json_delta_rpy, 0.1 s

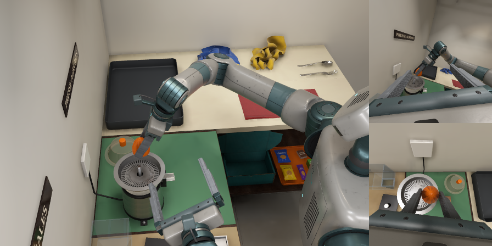R 631 -214 1032, 43 2 -90, 5 -100 0, 56. L 475 26 1200, 36 -93 -7, -85 -36 39, 128. Camera 386 616 1948, 9 -72 -69, -99 -12 0

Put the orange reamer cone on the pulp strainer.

{"right": {"position": {"x": 0.3, "y": 9.8, "z": -4.1}, "grip": 0.38}}
